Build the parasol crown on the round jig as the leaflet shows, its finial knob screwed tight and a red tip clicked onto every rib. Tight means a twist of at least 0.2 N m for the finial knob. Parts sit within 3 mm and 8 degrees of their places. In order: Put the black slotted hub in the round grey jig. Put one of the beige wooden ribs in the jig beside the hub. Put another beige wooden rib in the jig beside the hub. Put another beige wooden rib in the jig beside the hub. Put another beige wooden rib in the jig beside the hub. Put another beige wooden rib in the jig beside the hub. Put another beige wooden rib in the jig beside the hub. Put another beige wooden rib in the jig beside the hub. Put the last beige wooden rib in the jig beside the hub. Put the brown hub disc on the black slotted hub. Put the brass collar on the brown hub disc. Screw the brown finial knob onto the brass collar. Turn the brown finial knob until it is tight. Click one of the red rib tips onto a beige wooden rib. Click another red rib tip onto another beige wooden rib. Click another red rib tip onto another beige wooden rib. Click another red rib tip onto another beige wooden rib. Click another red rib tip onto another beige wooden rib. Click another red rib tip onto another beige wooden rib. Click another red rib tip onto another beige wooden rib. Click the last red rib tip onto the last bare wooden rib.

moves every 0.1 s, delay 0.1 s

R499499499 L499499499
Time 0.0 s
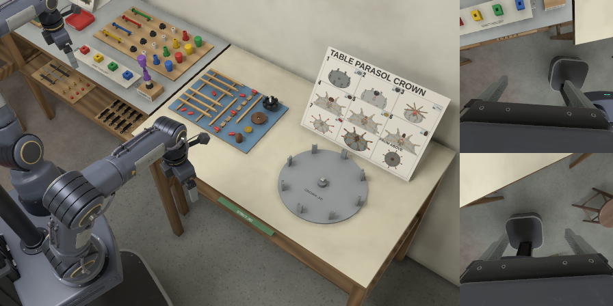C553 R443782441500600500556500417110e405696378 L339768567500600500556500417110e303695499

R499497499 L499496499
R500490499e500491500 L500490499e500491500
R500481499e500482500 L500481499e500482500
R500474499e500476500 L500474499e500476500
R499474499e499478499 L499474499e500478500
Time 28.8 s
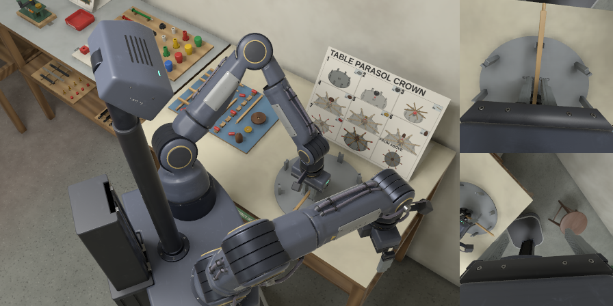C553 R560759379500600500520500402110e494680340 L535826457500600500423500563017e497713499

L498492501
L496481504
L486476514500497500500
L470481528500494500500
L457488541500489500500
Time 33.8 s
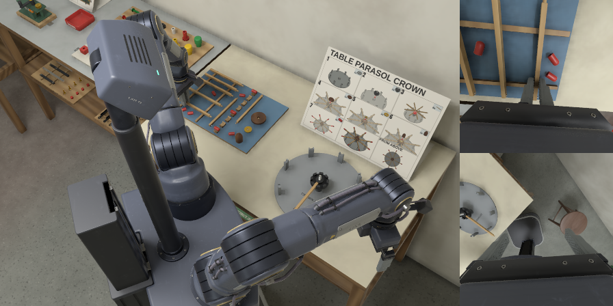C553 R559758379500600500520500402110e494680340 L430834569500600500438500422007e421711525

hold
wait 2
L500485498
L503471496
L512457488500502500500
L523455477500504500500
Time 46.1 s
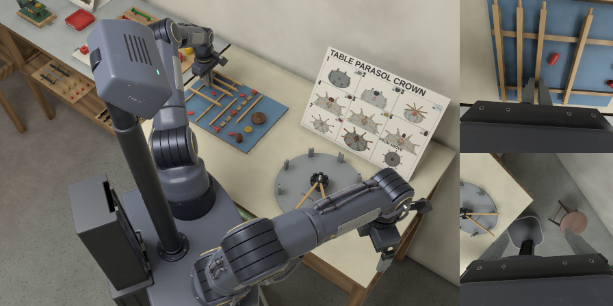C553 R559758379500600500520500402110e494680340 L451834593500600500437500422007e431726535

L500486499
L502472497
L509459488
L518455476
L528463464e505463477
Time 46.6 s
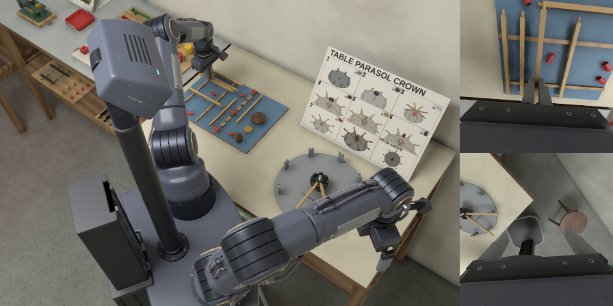C553 R559758379500600500520500402110e494680340 L454822590500600500437500422007e431714529

L536474455
L541486450
L542494449
L542498448
L542499449
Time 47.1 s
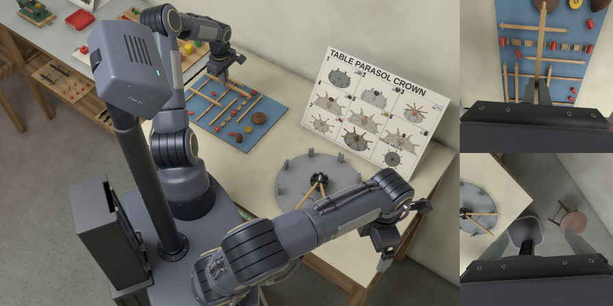C553 R560759379500600500520500402110e494680340 L473813566500600500437500422007e437701519

L541499449
L542499448
L542499448
L542499449
L542500449
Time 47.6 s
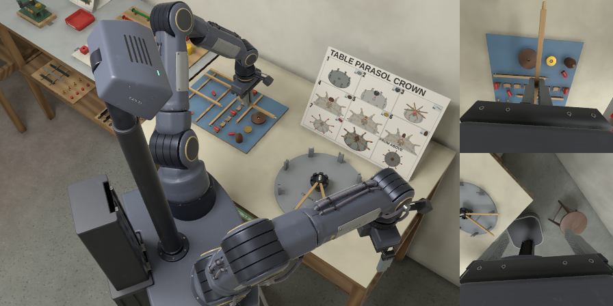C553 R559759379500600500520500402110e494680340 L494812539500600500437500422007e448696514

L542500448
L543499448e528503496
L542499450e529504496
L542500449
L541499449
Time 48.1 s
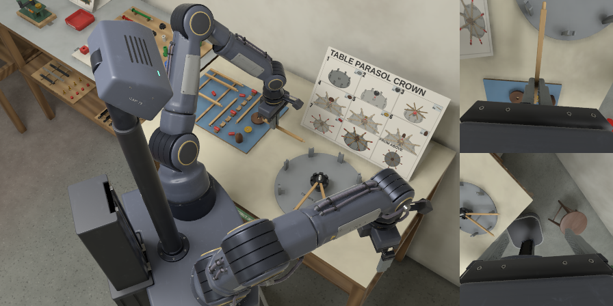C553 R559759379500600500520500402110e494680340 L515813512500600500437500422007e463697510

L542499448
L542499450
L541499450
L541500450
L541501449
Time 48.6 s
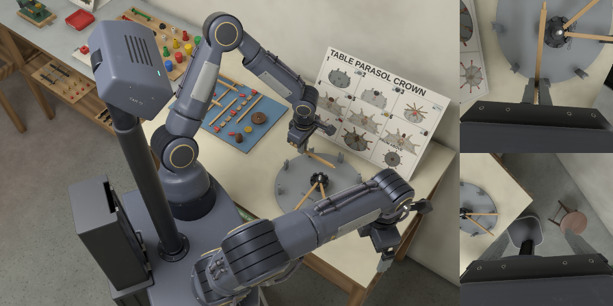C553 R560759379500600500520500402110e494680340 L536812485499600500437500422007e483701501

L541503450
L537508455
L531514461e534522480
L521519474
L510519487
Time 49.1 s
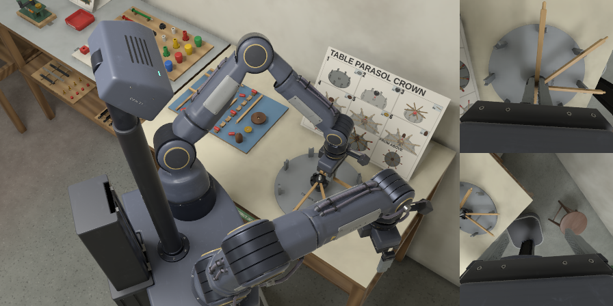C553 R560759379500600500520500402110e494680340 L554817461499600500437500422007e501711489

L503512496
hold
hold
hold
hold
hold
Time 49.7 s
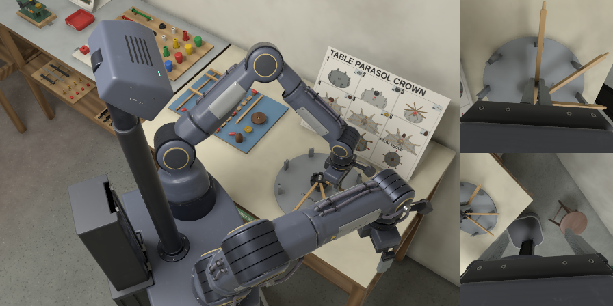C553 R560759379500600500520500402110e494680340 L556822459500600500437500422007e503713488

L498500501
hold
L499499501
L499499501
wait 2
L499501501
L498503501
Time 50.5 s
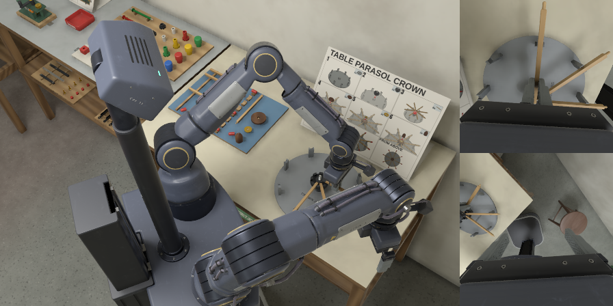C553 R560759379500600500520500402110e494680340 L556822459500600500437500422007e503713489

L498504501
L498504500
L499505500
L499505500
L499505500
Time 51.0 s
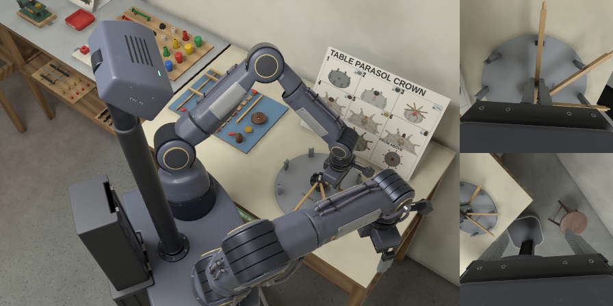C553 R560759379500600500520500402110e494680340 L556824460500600500437500422007e504714488

L499504500
hold
hold
hold
L499499500500500500514
L499499500500500500510
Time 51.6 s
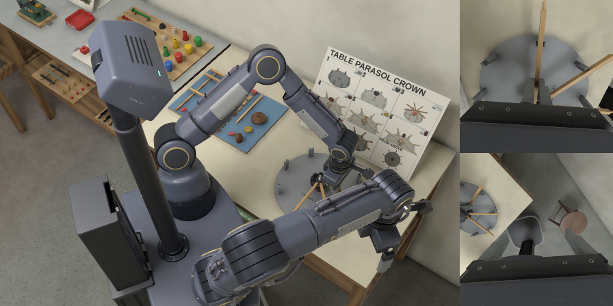C553 R560759379500600500520500402110e494680340 L556826460500600500437500422007e504715488

hold
hold
L498493501
L497480502
L488472511
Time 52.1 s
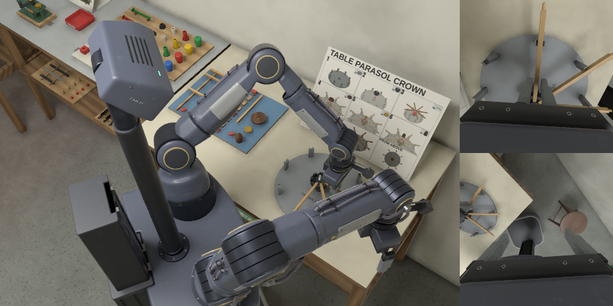C553 R560759379500600500520500402110e494680340 L555822460500600500437500422017e503713489

L472473526
L458480540
L453489546
L451496548
L450499548
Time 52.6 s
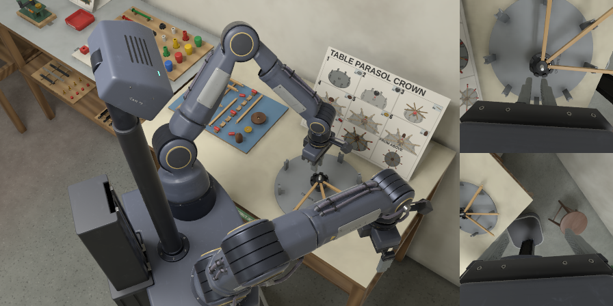C553 R559759379500600500520500402110e494680340 L537814480500600500437500422017e484701500

L450499547
L450499548e457490518
L451499548e457492515
L451500548e459493511
L451500546
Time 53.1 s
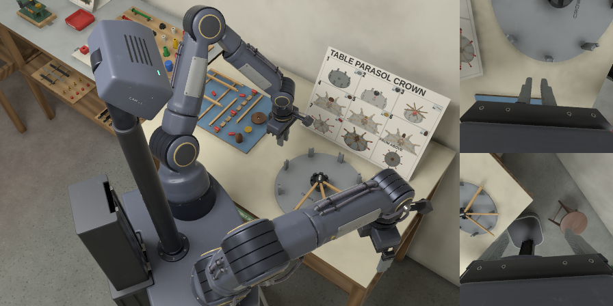C553 R559759379500600500520500402110e494680340 L512814506500600500437500422017e461696509

L451499547
L450499547
L451499548
L450499548
L451499547
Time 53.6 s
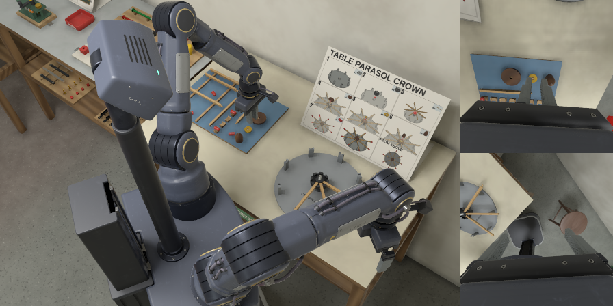C553 R559759379500600500520500402110e494680340 L488814531500600500437500422017e444693511

L450499548
L450500548
L451500547
L450500548
L450501547
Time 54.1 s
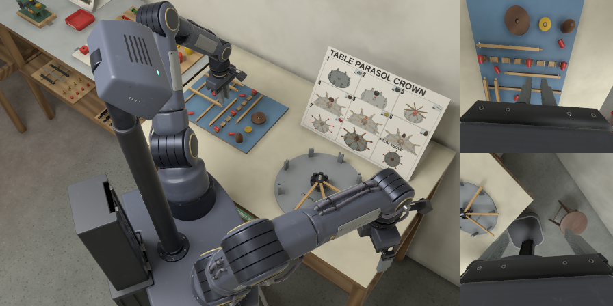C553 R559758379500600500520500402110e494680340 L463814557500600499437500422017e433697515

L451503546
L455510543
L459519539e482528521
L471524527
L483525514
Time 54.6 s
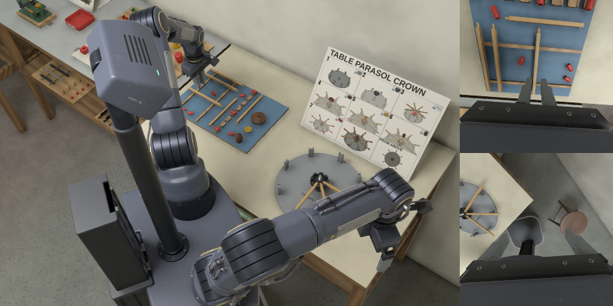C553 R559758379500600500520500402110e494680340 L442821579500600499437499422017e425709525

L494519505
L498510501
L500501499
hold
hold
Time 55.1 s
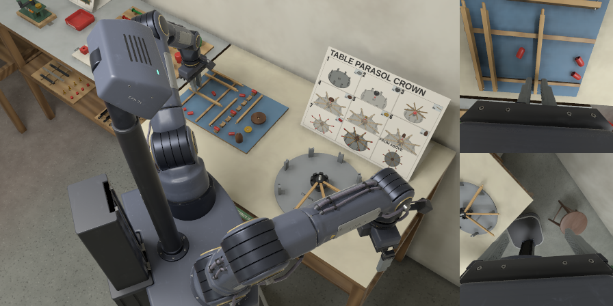C553 R559758379500600500520500402110e494680340 L441826581500600500437500422017e424713527

hold
hold
L500499498
hold
L500499498
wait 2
L500508499
